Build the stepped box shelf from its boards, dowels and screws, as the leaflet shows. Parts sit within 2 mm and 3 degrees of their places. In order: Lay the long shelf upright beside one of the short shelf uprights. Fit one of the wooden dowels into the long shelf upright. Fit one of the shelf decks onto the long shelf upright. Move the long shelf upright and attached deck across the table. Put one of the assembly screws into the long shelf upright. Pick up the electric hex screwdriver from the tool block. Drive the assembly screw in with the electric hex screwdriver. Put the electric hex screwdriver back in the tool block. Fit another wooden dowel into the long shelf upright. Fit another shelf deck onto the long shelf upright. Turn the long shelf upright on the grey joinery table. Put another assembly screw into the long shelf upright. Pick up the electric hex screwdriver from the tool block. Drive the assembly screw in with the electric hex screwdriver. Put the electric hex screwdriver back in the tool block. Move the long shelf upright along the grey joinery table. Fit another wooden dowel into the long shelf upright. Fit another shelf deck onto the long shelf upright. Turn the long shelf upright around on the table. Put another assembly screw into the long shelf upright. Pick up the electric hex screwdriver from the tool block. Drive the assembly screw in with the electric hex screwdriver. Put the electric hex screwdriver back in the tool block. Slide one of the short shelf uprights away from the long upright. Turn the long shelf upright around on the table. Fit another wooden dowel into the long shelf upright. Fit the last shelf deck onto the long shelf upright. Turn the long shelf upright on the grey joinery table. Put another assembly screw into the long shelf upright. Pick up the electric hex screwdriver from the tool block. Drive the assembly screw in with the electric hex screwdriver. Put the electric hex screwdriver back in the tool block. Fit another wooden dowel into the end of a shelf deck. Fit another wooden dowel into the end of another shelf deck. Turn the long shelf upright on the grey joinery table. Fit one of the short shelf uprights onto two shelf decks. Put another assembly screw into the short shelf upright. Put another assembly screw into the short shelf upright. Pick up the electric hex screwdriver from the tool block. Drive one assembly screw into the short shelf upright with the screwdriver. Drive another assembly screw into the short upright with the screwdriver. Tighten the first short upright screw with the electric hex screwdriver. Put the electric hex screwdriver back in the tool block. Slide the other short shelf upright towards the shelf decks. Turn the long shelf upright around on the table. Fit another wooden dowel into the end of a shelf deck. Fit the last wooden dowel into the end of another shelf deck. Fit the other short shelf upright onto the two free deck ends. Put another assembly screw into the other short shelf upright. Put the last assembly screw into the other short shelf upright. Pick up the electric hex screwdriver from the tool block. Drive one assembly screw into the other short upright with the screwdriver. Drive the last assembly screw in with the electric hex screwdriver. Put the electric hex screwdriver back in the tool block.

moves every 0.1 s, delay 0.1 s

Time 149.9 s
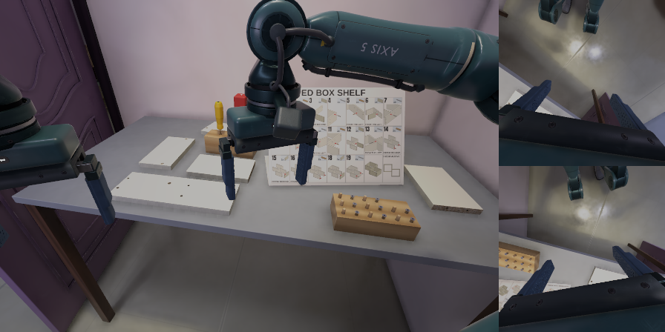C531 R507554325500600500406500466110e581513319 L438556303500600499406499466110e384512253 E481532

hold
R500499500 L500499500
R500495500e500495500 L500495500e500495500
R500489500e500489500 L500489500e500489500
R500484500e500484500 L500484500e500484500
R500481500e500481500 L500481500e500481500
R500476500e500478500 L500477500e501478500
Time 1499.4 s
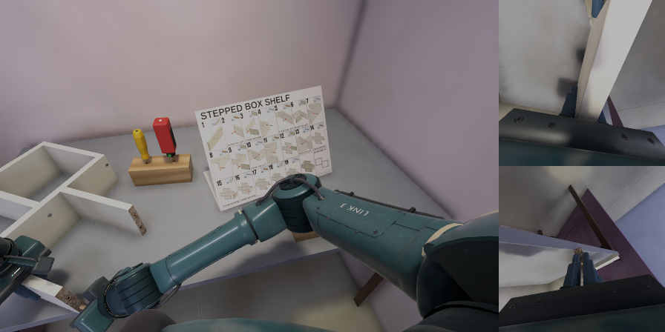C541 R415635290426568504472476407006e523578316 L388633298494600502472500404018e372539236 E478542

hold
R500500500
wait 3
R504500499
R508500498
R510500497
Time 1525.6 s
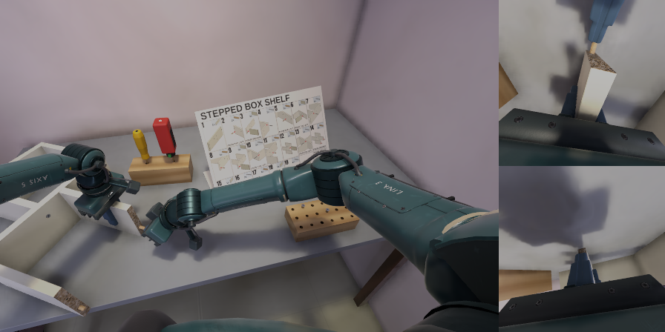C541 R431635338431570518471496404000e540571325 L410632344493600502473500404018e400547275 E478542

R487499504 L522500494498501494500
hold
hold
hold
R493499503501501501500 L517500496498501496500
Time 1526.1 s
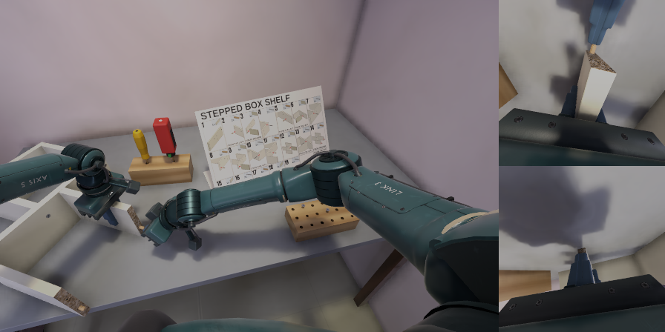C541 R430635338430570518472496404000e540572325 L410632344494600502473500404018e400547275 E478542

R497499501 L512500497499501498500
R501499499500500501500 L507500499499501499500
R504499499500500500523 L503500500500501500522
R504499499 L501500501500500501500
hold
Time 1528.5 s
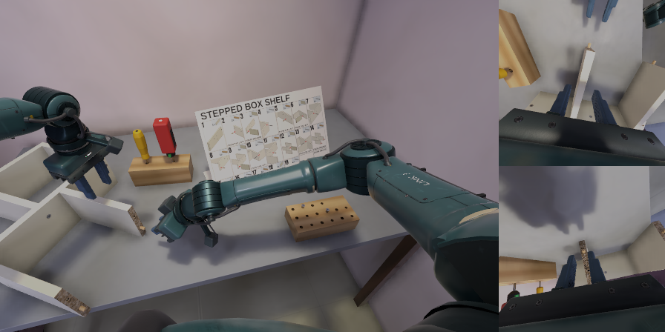C541 R442624335431570519471497404023e553568328 L410602344493600502473500404040e396531272 E478542

hold
L498500499500501500540
L486499492500501500540
L472499485500500501540
L458499478501500502540e476493475
L450499473501501502540
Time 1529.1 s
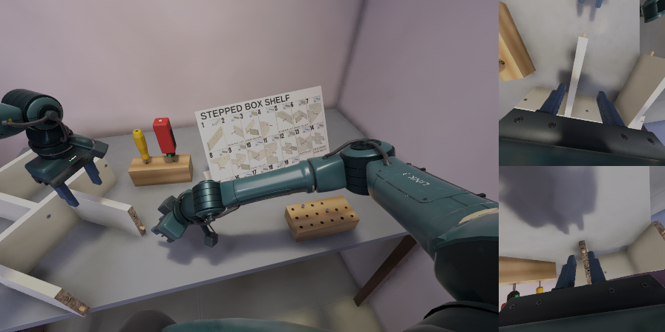C541 R442624335431570518471497404023e553568328 L402601339492600502472500404063e392530268 E478542

L446499470501501502540
L446500470500501502533
L446501471500501502500
L446502471500501502500
L446502471501501503500
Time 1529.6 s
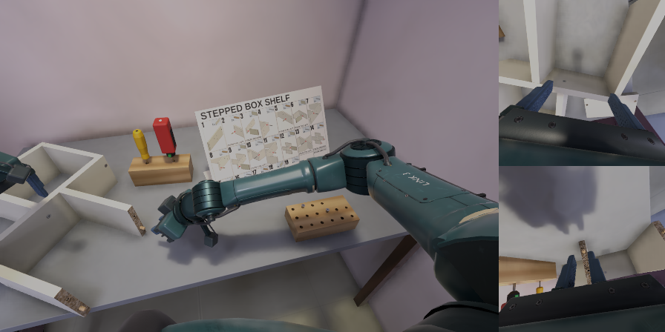C541 R442624335431570518471497404023e553568328 L376601325489599504470500405103e378529250 E478542

L446502471e488500472
L447503471500501502500
L447504471500501503500
L447505471501501503500
L449505472501501502500
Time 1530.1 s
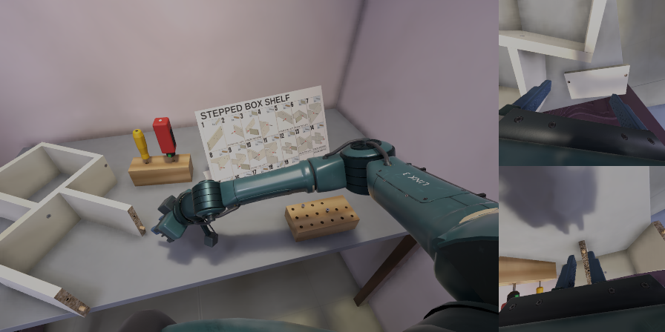C541 R442624335431570518471497404023e553568328 L345603307484599505468500405109e372530235 E478542

L458504477
L470503484500500502500
L484502492
hold
L500500500
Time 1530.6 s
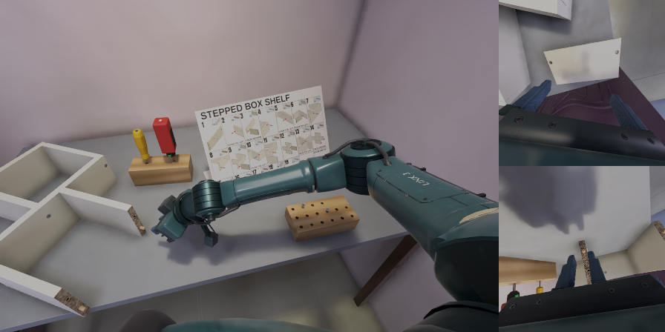C541 R442624335431570519471497404023e553567328 L328605298482598506467500406109e370533229 E478542

hold
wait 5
L499513501
L497527501
L496538501
L495542502
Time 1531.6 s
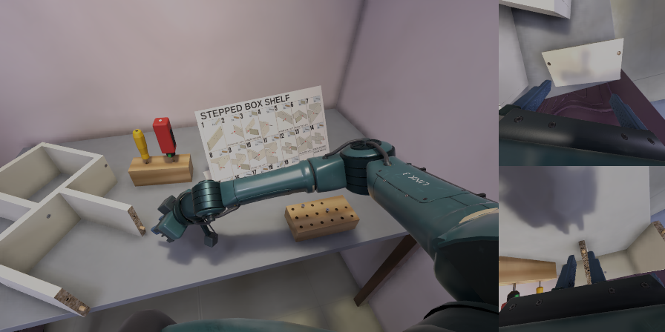C541 R441624335431570519471497404023e553568328 L328610298482598506467500405109e370536231 E478542

L496542502
L496539501
L497530501e506515513
L498522500e505510510
L500516500
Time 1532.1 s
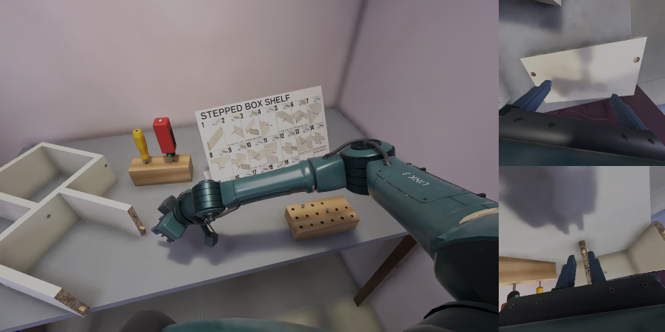C541 R442625335431570519471497404023e553568328 L325631299482598506467500406109e373546239 E478542

L500515500
L500514500
L500513500
L500509500
hold
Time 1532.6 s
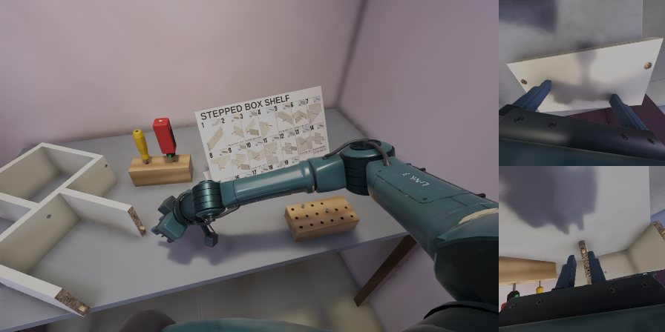C541 R441625335431570519471497404023e553568328 L325638299482598506467499405109e375551242 E478542

hold
L504508494499504496500
L508507487498507494500
L511507481498508493500
L512507478497508493500
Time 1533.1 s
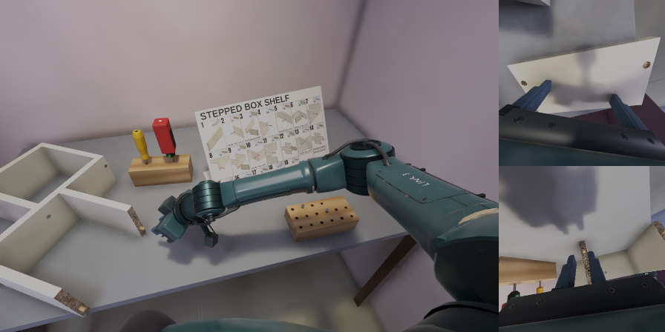C541 R441625335431570518471497404023e553568328 L326638297486599505463499407109e374550240 E478542

L512507478497508493500
L511505480497507493500
L507496487498504495500
L503483494500502498500
L501469499
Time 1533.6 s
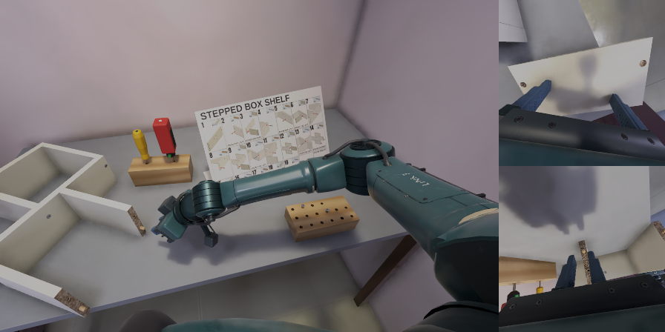C541 R441625335431570518471497404023e553568328 L332638288496600501452499412109e371548232 E478542

L501462500
L501453500
L500447499
L501452499
L501465499e499485495
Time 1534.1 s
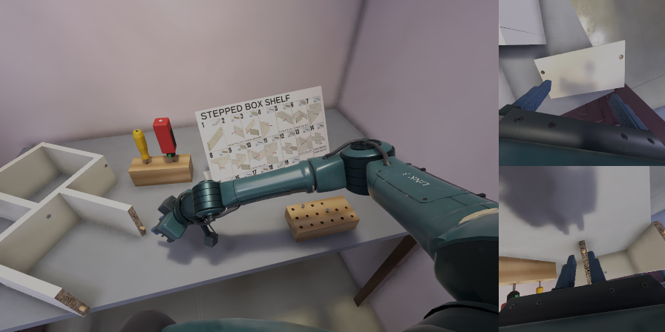C541 R442625335431570518471497404023e553568328 L332616288497600502451500413109e369539224 E478542

L500482500
L500494500
hold
hold
hold
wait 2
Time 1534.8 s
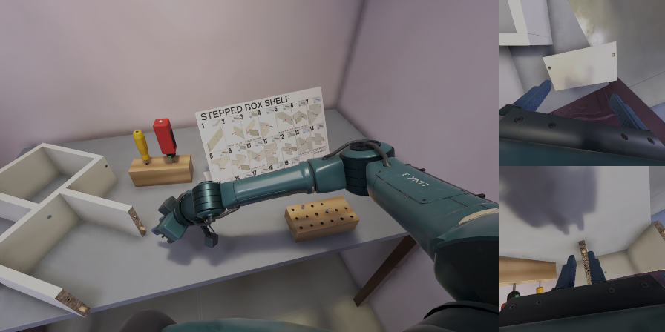C541 R442625335431570519471497404023e553568328 L333606287497600502451500413109e369535222 E478542

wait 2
L509506500501496492460
L519511501503491484460
L526514500503486477460
L530514498503483473460
L531513496502481471460
